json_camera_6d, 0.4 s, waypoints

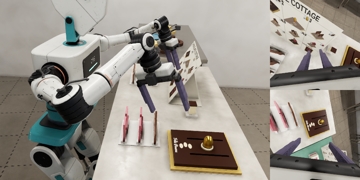R 123 64 878, 38 84 39, 81 -10 -57, 128. L 226 -130 1353, 36 83 43, 50 22 -84, 40. Base. Camera 736, 2 -88 -47
{"right": {"position": [0.123, 0.064, 0.878], "rotation": [0.442, -0.538, 0.718, 0.813, -0.098, -0.574], "gripper": 0.128}, "left": {"position": [0.226, -0.130, 1.353], "rotation": [0.788, -0.513, 0.339, 0.503, 0.219, -0.836], "gripper": 0.040}, "base": [0.000, 0.000, 0.000]}

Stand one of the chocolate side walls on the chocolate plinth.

{"right": {"position": [0.123, 0.064, 0.879], "rotation": [0.441, -0.538, 0.718, 0.813, -0.099, -0.574], "gripper": 0.128}, "left": {"position": [0.226, -0.130, 1.353], "rotation": [0.788, -0.513, 0.339, 0.503, 0.220, -0.836], "gripper": 0.040}, "base": [0.000, 0.000, 0.237]}
